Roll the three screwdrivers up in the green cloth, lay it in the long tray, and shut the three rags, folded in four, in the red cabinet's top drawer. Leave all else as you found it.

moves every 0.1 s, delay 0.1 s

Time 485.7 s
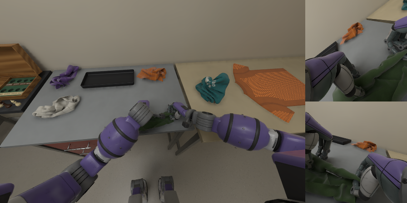C555 R524634322454588509480479596000t517534607i519553608m506544575r490540566e609569255 L491630320500600500508500400024t515489625i522450625m503450627r488453622e439601245 E495555

Rt500504500i501496499
Rt500504500
Rt500505499i500497498
Rt500503498m500500499
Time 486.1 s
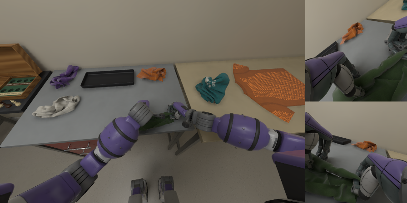C555 R524634322454588509480479596000t517536607i520551609m506544575r490540566e609569255 L491630320500600500508500400024t515489625i522450625m503450627r488453622e439601245 E495555

Rt501505497i501494496m500500497r500501498
Rt501507496i502493495r500500497
Rm500500497r500500497
Rm500500497r500500497
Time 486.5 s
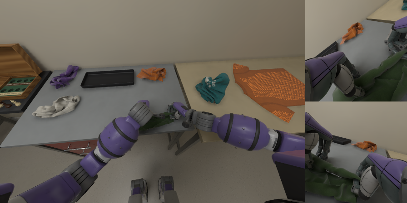C555 R524634322454588509480479596000t518537607i521551608m506544572r490540564e609569255 L491630320500600500508500400024t515489625i522450625m503450627r488453622e439601245 E495555

Rm500500497r500500497
R500500499m500500497r500500497
Rt501506497m500500497r500500497
Ri496495497m500500497r500501497
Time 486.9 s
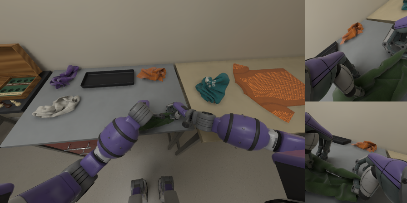C555 R524634322454588509480479596000t517537607i524549608m506544568r490540561e609569255 L491630320500600500508500400023t515489625i522450625m503450627r488453622e439601245 E495555

R500501500m500500497
Ri498494496m500500497r500501498
Rm500501498r500501498
R500500499m500501498
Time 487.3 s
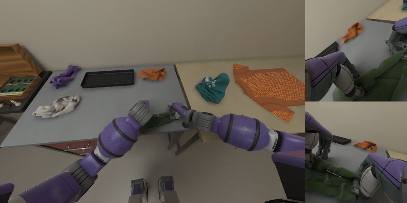C555 R524634322454588509480479596000t517537607i519550608m506544564r490541557e609569255 L491630320500600500508500400023t515489625i522450625m503450627r488453622e439601245 E495555

Rr500501499
hold
hold
hold
